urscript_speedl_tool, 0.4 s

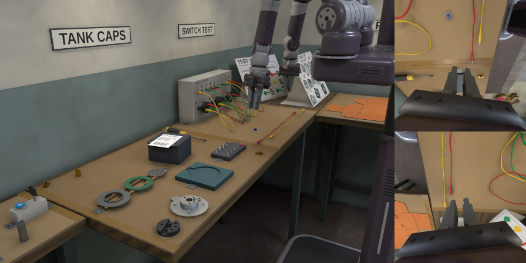R 447 329 1606, 5 98 17, -96 -1 29, 18. L 218 327 1261, -12 98 -12, 69 0 -72, 18. Base. Camera 468, -1 32 95, 100 2 0

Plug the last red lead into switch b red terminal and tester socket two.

speedl(in_tool([-0.037, -0.087, 0.117, 0.09, -0.01, 0.57]), a=5) # right
rq_move(207) # right
speedl(in_tool([-0.007, 0.095, 0.111, -0.09, 0.00, -0.51]), a=5) # left
rq_move(207) # left
set_base([0.000, 0.000, 0.000])
